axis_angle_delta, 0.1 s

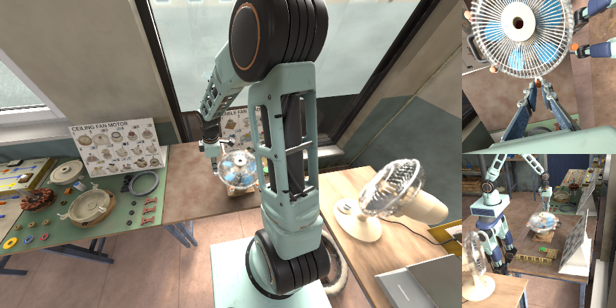R 439 119 199, 0 0 -100, -100 -1 0, 14. Base. Camera -3 121 788, 65 -12 -75, -18 -98 0

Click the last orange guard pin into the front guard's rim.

position: 0.0 0.0 -0.4; gripper: 0.0
base: 0.0 0.0 0.0
